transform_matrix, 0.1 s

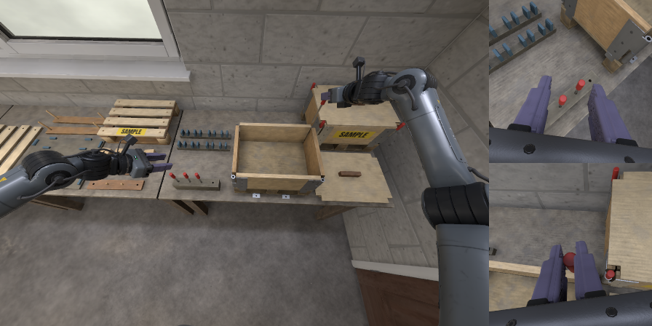R 801 -264 416, 69 25 -68, 34 -94 0, 15. L 489 341 317, 50 -50 -71, -71 -71 0, 44. Base. Head 6 62. Camera 224 7 866, 47 5 -88, 11 -99 0
right matrix: 0.644 0.337 0.686 0.801 0.228 -0.942 0.248 -0.264 0.730 -0.004 -0.683 0.416; gripper: 0.015
left matrix: 0.499 -0.709 0.498 0.489 -0.498 -0.705 -0.504 0.341 0.709 0.003 -0.705 0.317; gripper: 0.044
base: 0.000 0.000 0.000
head: 0.106 1.081

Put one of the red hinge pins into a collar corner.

right matrix: 0.645 0.328 0.690 0.812 0.222 -0.945 0.242 -0.281 0.732 -0.003 -0.682 0.402; gripper: 0.000
left matrix: 0.499 -0.709 0.498 0.489 -0.499 -0.705 -0.504 0.341 0.708 0.004 -0.706 0.317
head: 0.107 1.081
